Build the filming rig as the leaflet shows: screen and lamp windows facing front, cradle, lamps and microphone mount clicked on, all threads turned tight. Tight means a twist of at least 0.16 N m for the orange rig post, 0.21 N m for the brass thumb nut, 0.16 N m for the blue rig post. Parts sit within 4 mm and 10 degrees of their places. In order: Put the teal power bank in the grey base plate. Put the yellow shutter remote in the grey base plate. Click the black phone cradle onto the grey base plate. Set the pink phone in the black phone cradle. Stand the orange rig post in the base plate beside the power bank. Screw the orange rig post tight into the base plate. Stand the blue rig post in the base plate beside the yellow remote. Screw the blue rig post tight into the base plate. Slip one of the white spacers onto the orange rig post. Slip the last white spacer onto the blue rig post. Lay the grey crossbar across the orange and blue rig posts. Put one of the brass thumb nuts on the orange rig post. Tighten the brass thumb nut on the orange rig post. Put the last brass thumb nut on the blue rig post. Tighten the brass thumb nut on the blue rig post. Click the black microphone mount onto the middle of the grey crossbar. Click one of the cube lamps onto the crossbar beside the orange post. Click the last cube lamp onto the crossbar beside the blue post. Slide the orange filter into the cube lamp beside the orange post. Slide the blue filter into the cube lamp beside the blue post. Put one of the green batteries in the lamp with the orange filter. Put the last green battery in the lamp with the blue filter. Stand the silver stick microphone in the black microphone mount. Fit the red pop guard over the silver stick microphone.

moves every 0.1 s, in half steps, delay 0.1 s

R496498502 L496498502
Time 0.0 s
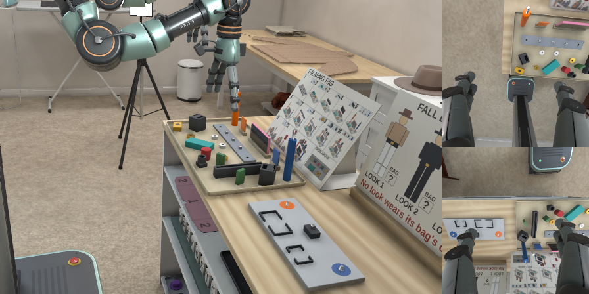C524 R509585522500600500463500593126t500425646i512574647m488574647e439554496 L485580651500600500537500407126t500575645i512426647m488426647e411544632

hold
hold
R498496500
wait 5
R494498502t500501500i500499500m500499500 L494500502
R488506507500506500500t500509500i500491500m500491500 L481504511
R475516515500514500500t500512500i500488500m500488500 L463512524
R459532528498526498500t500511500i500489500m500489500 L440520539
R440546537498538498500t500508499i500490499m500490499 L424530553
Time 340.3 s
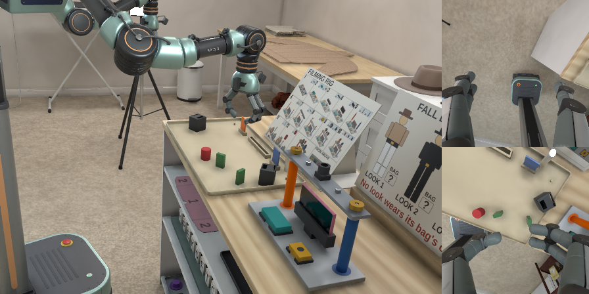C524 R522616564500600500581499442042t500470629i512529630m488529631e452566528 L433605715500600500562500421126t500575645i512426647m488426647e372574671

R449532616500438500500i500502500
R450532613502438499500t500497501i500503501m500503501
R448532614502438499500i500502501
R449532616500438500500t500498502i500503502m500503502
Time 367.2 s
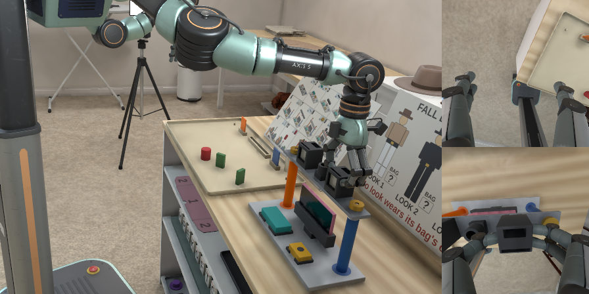C524 R575609464501600497533497406041t500470630i512528631m488528631e495540467 L471605676500600500562500421126t500575645i512426647m488426647e410574632

R496510501
R494518502
R494524502
R496528501
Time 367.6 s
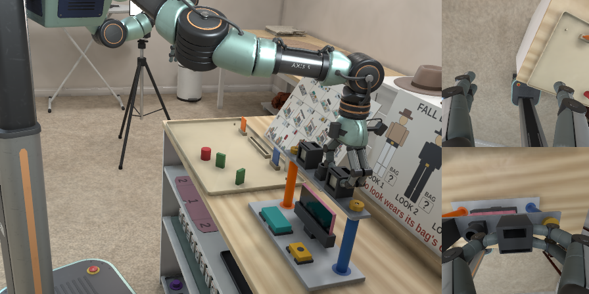C524 R575609465501600497533497406042t500470629i512528631m488528630e495541468 L471605676501600500562500421126t500575645i512426647m488426647e411573632

R496532499t500522491i500480491m500480491
R496536501
R496536501
hold
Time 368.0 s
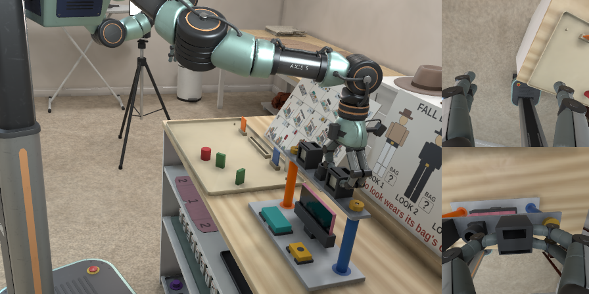C524 R575610465502600497533497406042t500469627i512528629m488528629e496542469 L471605677501600500562499421126t500575645i512426647m488426647e411573632

hold
R496522501
R494512502
R496502501
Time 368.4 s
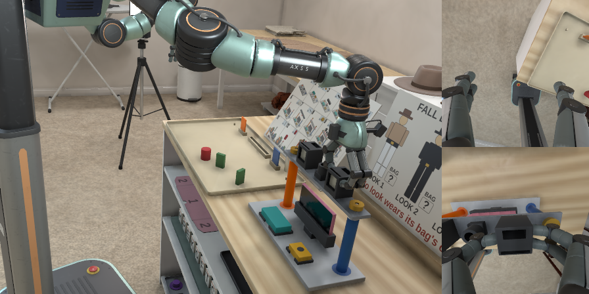C524 R575610464501600498533498406042t500469628i512528629m488528628e495541469 L471605676501600500562500421126t500575645i512426647m488426647e411573632

R494494502
R494490502
R494488502
R494488502
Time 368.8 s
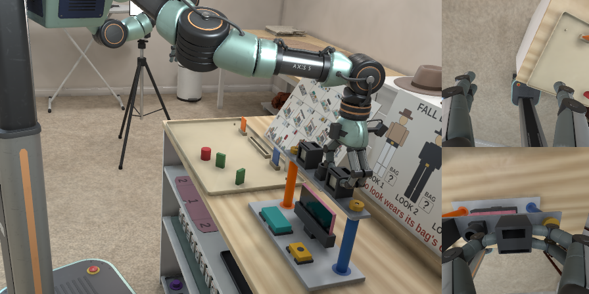C524 R575609464500600498533498405041t500469630i512528629m488528629e495540467 L472605676500600500562500421126t500575645i512426647m488426647e411574632

hold
hold
R496494501t500512496i500490497m500490497
R496496501t500500499i500499500m500499500
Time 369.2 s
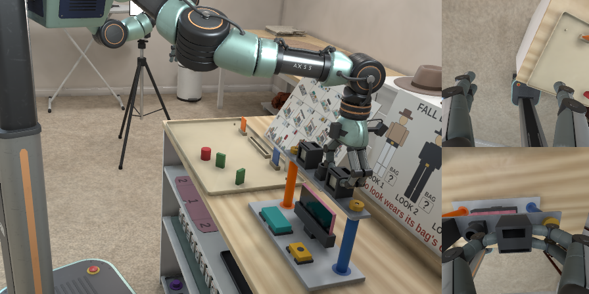C524 R575609464500600498533498406041t500469630i512528630m488528630e495540467 L472605676500600500562500421126t500575645i512426647m488426647e410574632

R494498502t500498500i500501500m500501500
Rt500497500i500502500m500502500
Rt500497501i500503501m500503501
Rt500495504i500506505m500506505
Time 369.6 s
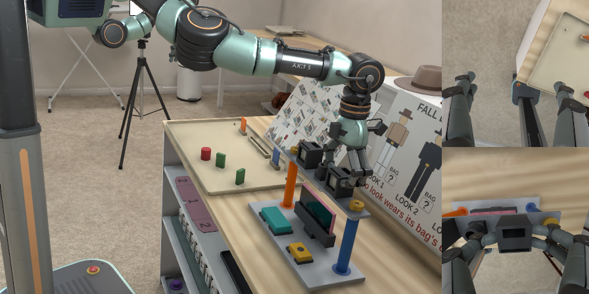C524 R575609464501600498533498406047t500466630i512530630m488530630e495540467 L471605676500600500562500421126t500575645i512426647m488426647e410574632

Rt500497504i500506506m500506506
Rt500499503i500504504m500504504
hold
Rt500501500
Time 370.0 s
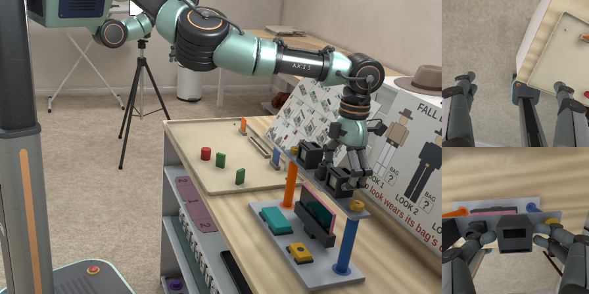C524 R575609465501600498533498406056t500463634i512536636m488536636e495540467 L471605676500600500562500421126t500575645i512426647m488426647e410574632

R496498499
Rt500499500
Rt500499500
hold
R494484502
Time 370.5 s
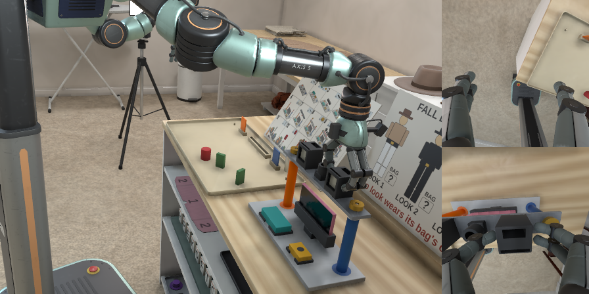C524 R575609464500600498533498406056t500463634i512536636m488536636e495540467 L471605676500600500562500421126t500575645i512426647m488426647e411574632

R494462502502500499500
R496444499
R496440499502500499500
R494454500502500501500
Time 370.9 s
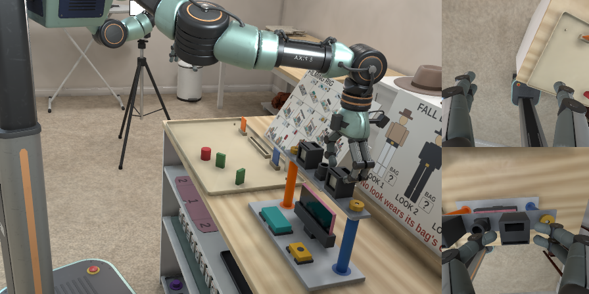C524 R575601464501600498533498406057t500462634i512536636m488536636e494534464 L471605676500600500562500421126t500575645i512426647m488426647e410574632

hold
R496492501
hold
hold
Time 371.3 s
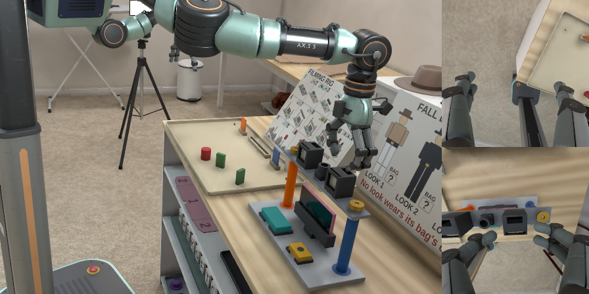C524 R575597465500600500533500406057t500462634i512536636m488536636e495533463 L471605676500600500562500421126t500575645i512426647m488426647e411574632

B503503500
B511511500
B521523500
B531534499
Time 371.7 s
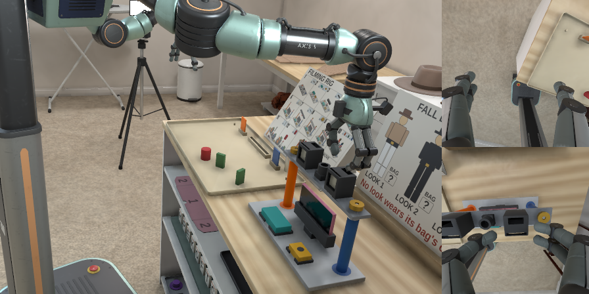C524 R575598467500600500533500405057t500462634i512536636m488536636e495533469 L472604679500600501562500421126t500575645i512426647m488426647e411573638

B537540499
B538540500
B535537500
B527530500
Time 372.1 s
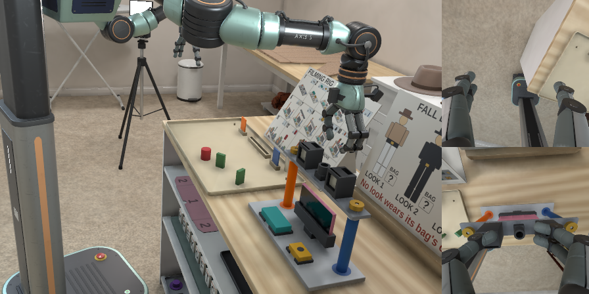C524 R577597495500600499533499406057t500462634i512536636m488536636e497533492 L474606707500600500562499421126t500575645i512426647m488426647e413573661

B516518500
hold
hold
hold
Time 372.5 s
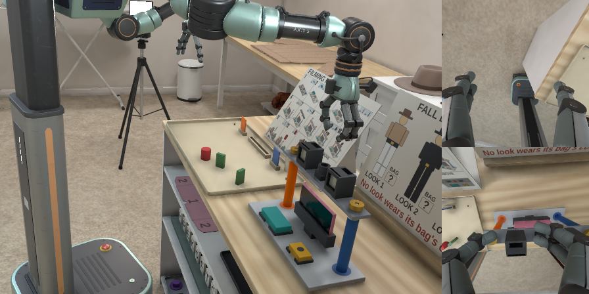C524 R577597501500600499533499405057t500462634i512536636m488536636e497532498 L474605712501600500562499421126t500575645i512426647m488426647e413574667

hold
hold
hold
hold
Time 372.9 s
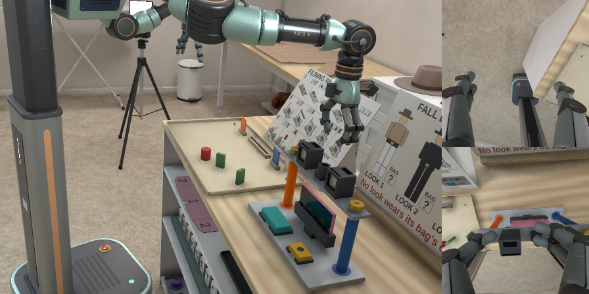C524 R577597499500600500533500405057t500462634i512536636m488536636e497533498 L475605711500600500562500421126t500575645i512426647m488426647e414573667

hold
hold
R495498495
R495498505t500504497i500494495m500494495
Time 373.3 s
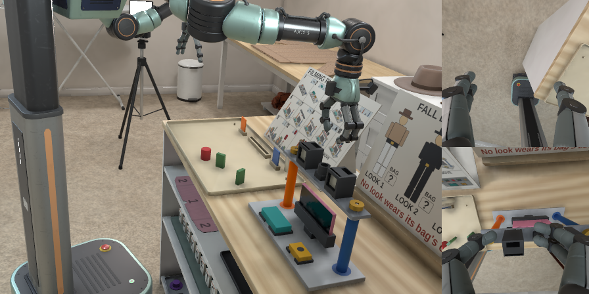C524 R577597499500600500533500405057t500462634i512536636m488536636e497533498 L474605711500600500562500421126t500575645i512426647m488426647e414574667

R491500519500496500500t500513495i500488495m500488495
R486504533500490500500i500488496m500488496
R478510548500484500500i500491498m500491498
R472516566500478500500i500492499m500494499
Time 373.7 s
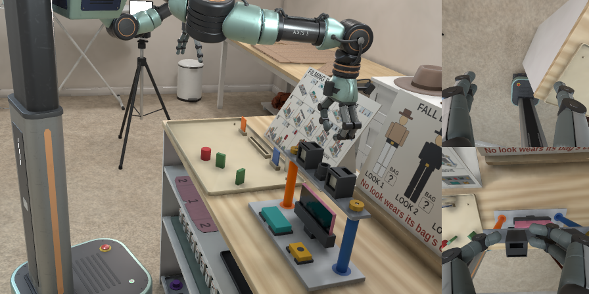C524 R576599504500600499537500407035t500474630i512525631m488525631e496533497 L475605711500600500562500421126t500575645i512426647m488426647e414574667

R466522588500470500500t500502500m500494500
R462526604502466499500t500507500i500495500m500495500
R460528611502464499500t500504500i500496500m500495500
R458532617500462500500t500503500
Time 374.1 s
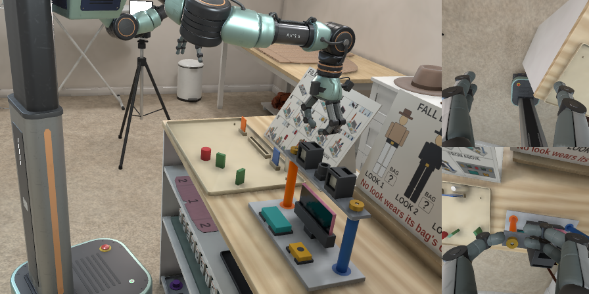C524 R569604524500600500557500418023t500479629i512519631m488519631e494539498 L474605711500600500562500421126t500575645i512426647m488426647e414574667

R460530617500462500500t500503500i500498500
R460530617502464499500t500501500i500499500
R460530617502462499500t500503498i500496498m500496498
R460530617500462500500t500499500i500499500m500499500
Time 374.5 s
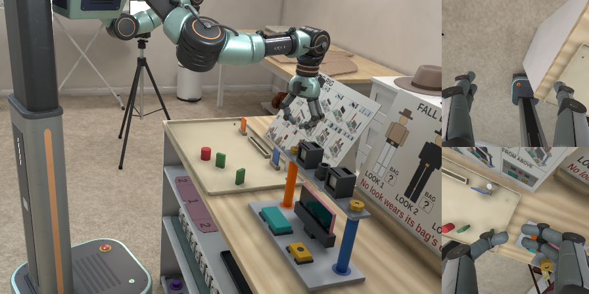C524 R561612549500600500578500437018t500481629i512516631m488516631e492558510 L475605711500600500562500421126t500575645i512426647m488426647e414574667

R459530615500462500500t500504499i500497499m500497499
R459530615500462500500t500501501i500501501m500501501
R459530615500462500500
R460530619500462500500i500502501m500502501
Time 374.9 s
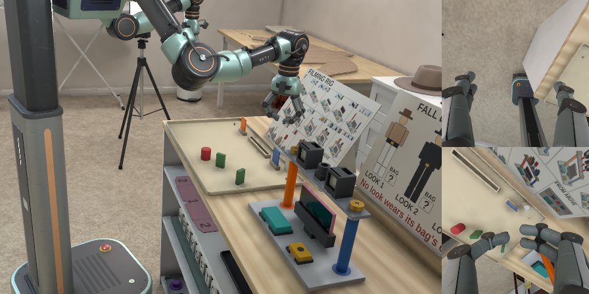C524 R553619574500600500592500462014t500483629i512514630m488514630e487574532 L475605711500600500562500421126t500575645i512426647m488426647e414574667

R460532617500462500500
R460532617500462500500m500501500
R458532617500462500500
R458532617500462500500
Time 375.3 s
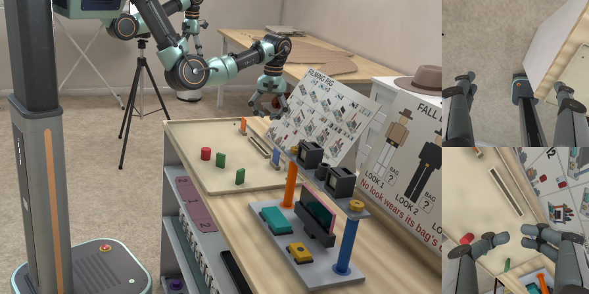C524 R545626599500600500599500489015t500483630i512516631m488516631e480581557 L475605711500600500562500421126t500575645i512426647m488426647e414574667

R460532617500462500500
R461530614502464499500
R465528605502466499500
R468526594501468498500
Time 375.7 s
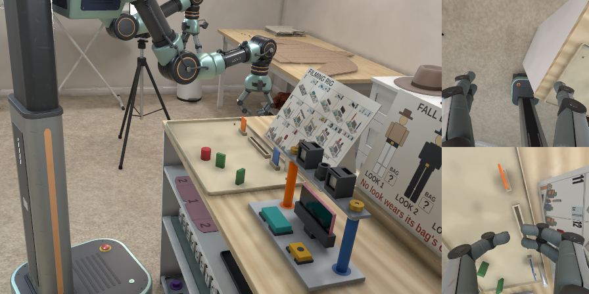C524 R537633625499600500599501517016t500483629i512516631m488516631e474580578 L474605711500600500562500421126t500575645i512426647m488426647e414574667

R475522573501476498500
R481520551500484500500
R489516528500490500500
R494510514502494499500
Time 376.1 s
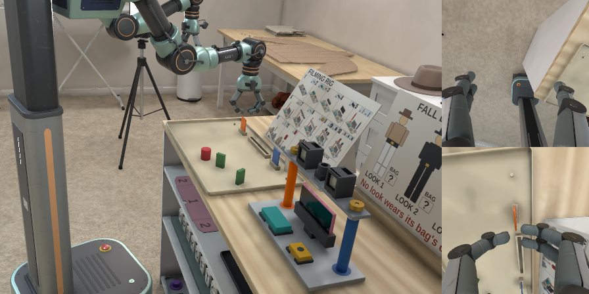C524 R532638639500600499594500533016t500483629i512516631m488516631e472576587 L474605711500600500562500421126t500575645i512426647m488426647e414574667

R497504503
hold
hold
hold
hold
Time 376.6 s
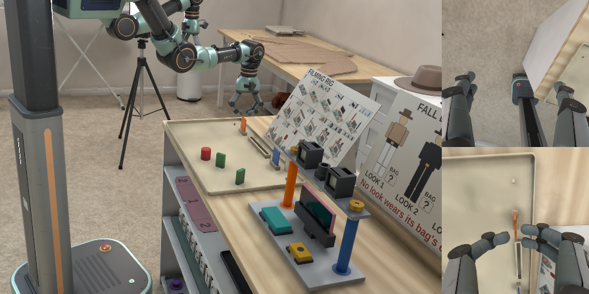C524 R532639640500600500594500535016t500483629i512516631m488516631e472576587 L474605711500600500562500421126t500575645i512426647m488426647e414574667

R501498498
hold
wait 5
R498512499
R495528497t500504500i500496500m500496500
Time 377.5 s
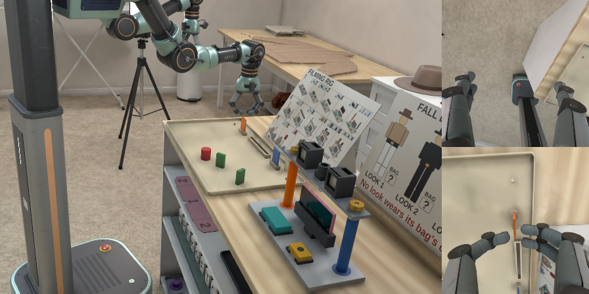C524 R532640640500600500594500535016t500483629i512516631m488516631e472576587 L474605711500600500562500421126t500575645i512426647m488426647e414574667

R495532497t500505500i500495500m500495500
R498528499t500505500i500495500m500495500
R500514500t500504500i500495500m500495500
R498504499t500503500i500495500m500495500
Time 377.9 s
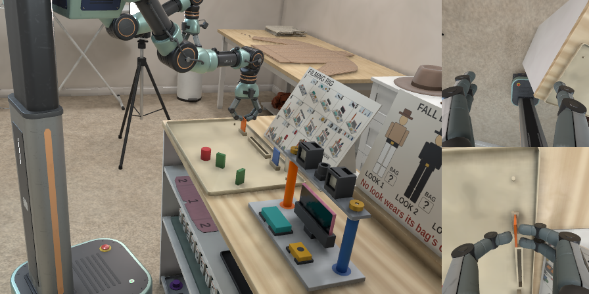C524 R532646640500600500594500535006t500488629i512511631m488511631e473576587 L474605711500600500562500421126t500575645i512426647m488426647e414574667

Rt500503500i500495500m500495500
R498498499t500501500i500495500m500495500
Rt500503497i500497498m500498498
Rt500507494i500495496m500495496
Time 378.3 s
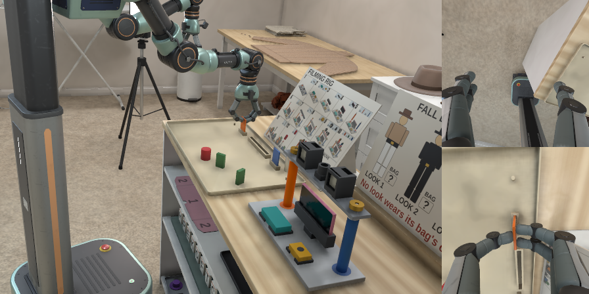C524 R532647640500600500594500535001t500489630i512507631m488507631e473576587 L474605711500600500562500421126t500575645i512426647m488426647e414574667

R498494499t500511492i500493494m500493494
R499476498498500501500
R500458494t500510494i500492495m500492496
R509450473
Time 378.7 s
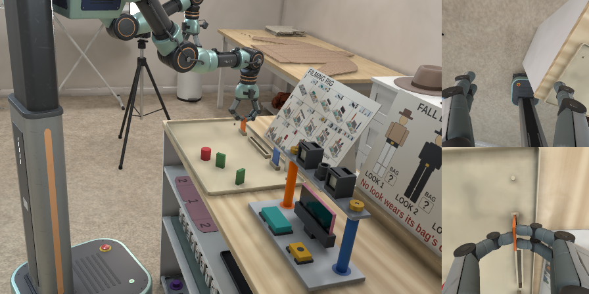C524 R532644640500600500594500535000t500491628i512507630m488507630e473576587 L474605711500600500562500421126t500575645i512426647m488426647e414574667

R520452445i500492496
R532456419
R539456400
R544456390
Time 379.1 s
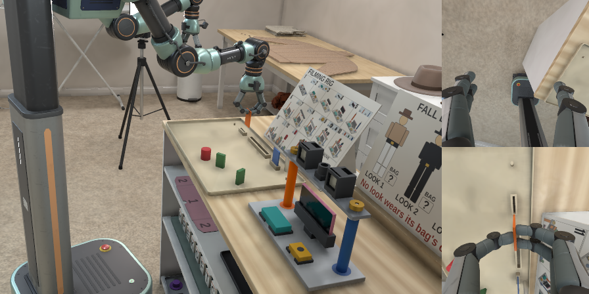C524 R538633624500600500594500535000t500491628i512507630m488507630e475580575 L474605711500600500562500421126t500575645i512426647m488426647e414574667

R545454392500502500500
R546452390
R543454393
R545454392
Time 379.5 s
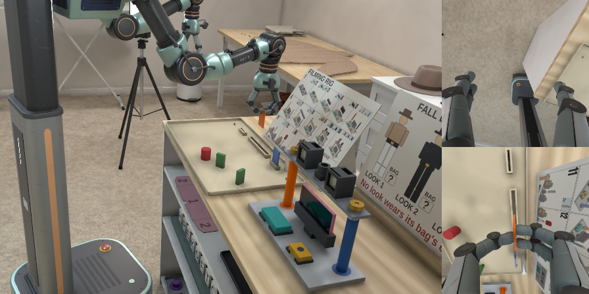C524 R549623600500600500594500534000t500491628i512507630m488507630e484579556 L474605711500600500562500421126t500575645i512426647m488426647e414574667

R543454393
R543454393
R543454391
R543454393
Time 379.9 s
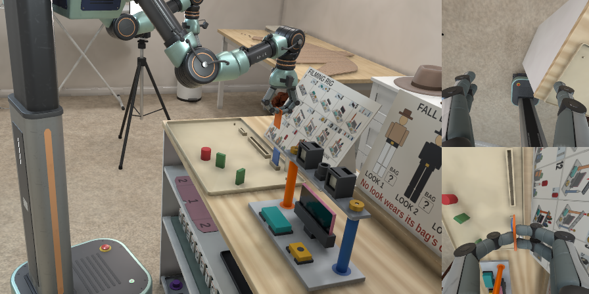C524 R557615580500600500594500534000t500491628i512507630m488507630e492571535 L475605711500600500562500421126t500575645i512426647m488426647e414574667

R544452390
R543452393
R542454395
R543452391
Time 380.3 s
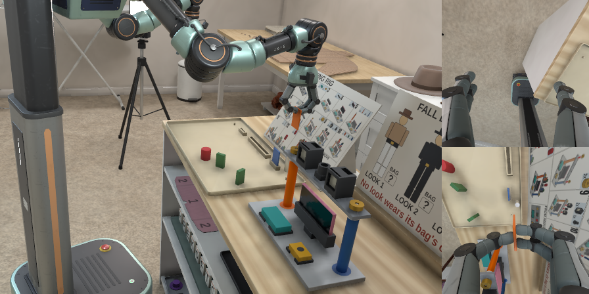C524 R567605557500600500594500534000t500491628i512507630m488507630e498557519 L475605711500600500562500421126t500575645i512426647m488426647e414574667

R541452393499502498500
R543452393
R544452395
R540454396
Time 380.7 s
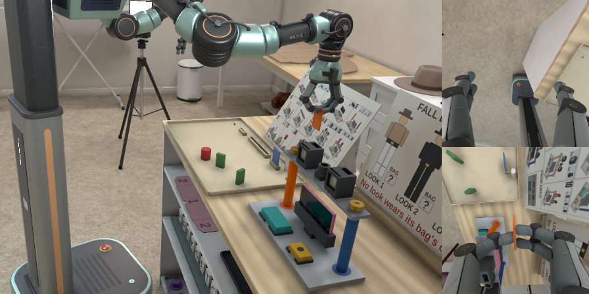C524 R577595534500600500594500533000t500491628i512507630m488507630e502545511 L474605711500600500562500421126t500575645i512426647m488426647e414574667

R536458405
R526468429
R516478452
R506488476
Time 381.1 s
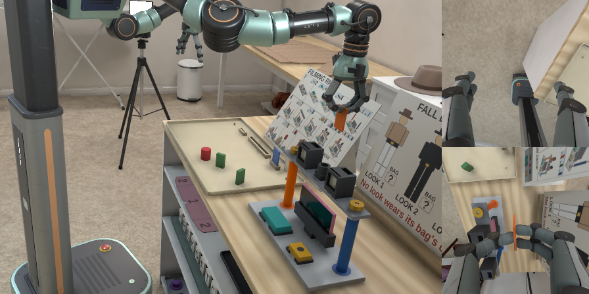C524 R585588515500600500594500533000t500491628i512507630m488507630e506538512 L475605711500600500562500421126t500575645i512426647m488426647e413574667

hold
R496496501
hold
B499500500
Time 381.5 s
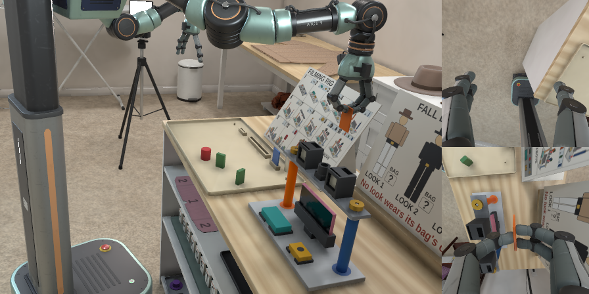C524 R586587513500600500594500533000t500491628i512507630m488507630e506538513 L474605711500600500562500421126t500575645i512426647m488426647e413574667

B491501500
B477502500
B461502500
B451503499
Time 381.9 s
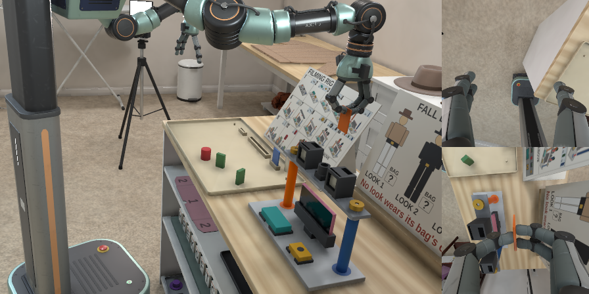C524 R580588510500600499594501533000t500491628i512507630m488507630e498538507 L468606707500600500562500421126t500575645i512426647m488426647e406574661

B448503499
B451503499
B463502500
B479502500
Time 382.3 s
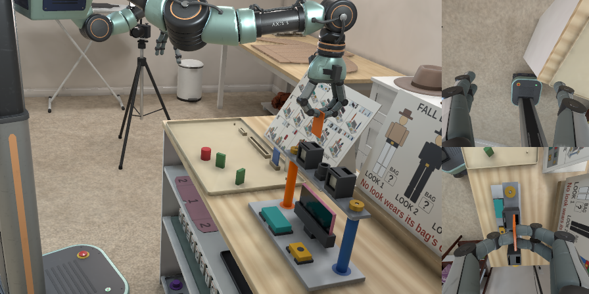C524 R560586494501600500595499533000t500491628i512507630m488507630e482538496 L449604693501600501561500421126t500575645i512426647m488426647e389574650

hold
Rt500509495i500491495
hold
hold
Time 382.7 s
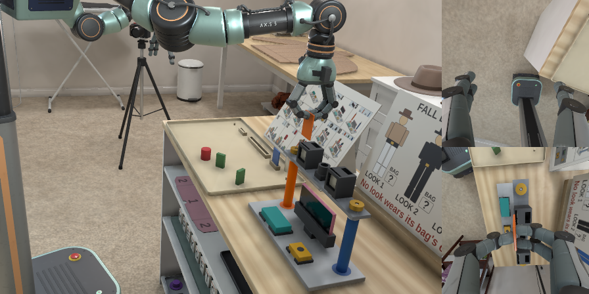C524 R561587496500600499595500533000t500491629i512507630m488507630e481538496 L450605694500600500562500421126t500575645i512426647m488426647e388573650

hold
hold
hold
hold
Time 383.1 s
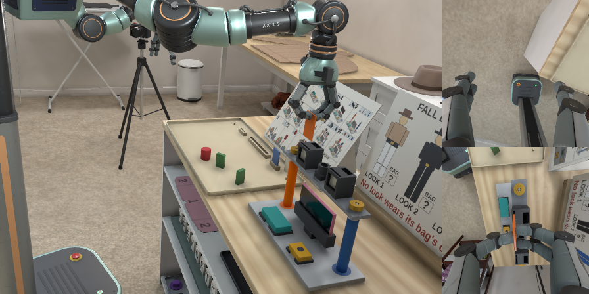C524 R560587495501600500595500533000t500491629i512507630m488507630e480538495 L449605693501600500561500421126t500575645i512426647m488426647e388574649

hold
hold
R496502499
R494506500
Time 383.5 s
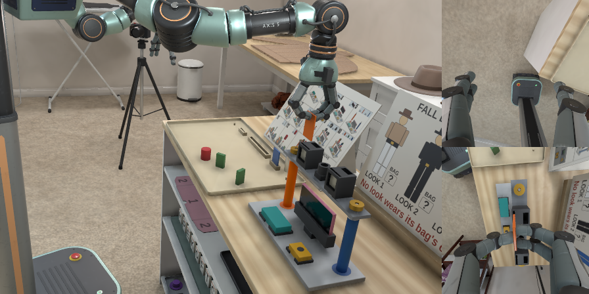C524 R561588496500600499595500533000t500491629i512507630m488507630e480538495 L449605694500600500562500421126t500575645i512426647m488426647e388574649

R494508502
R497508503
R499508502501500502500
R497508503
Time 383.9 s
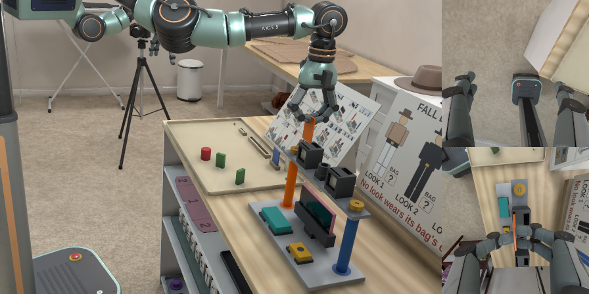C524 R560590496500600500595500533000t500491629i512507630m488507630e481539497 L449605693500600500561500421126t500575645i512426647m488426647e388574649

hold
hold
hold
hold
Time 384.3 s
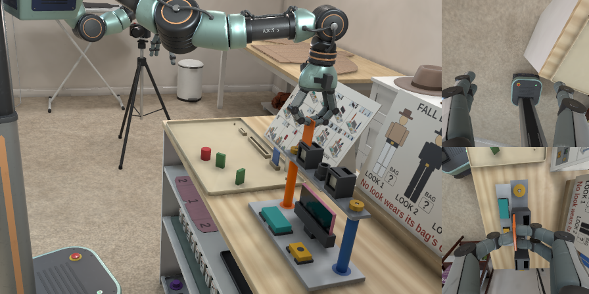C524 R560591496499600500595501533000t500491629i512507630m488507630e481539497 L449605693500600500562500421126t500575645i512426647m488426647e388574649

hold
hold
hold
R494496502
hold
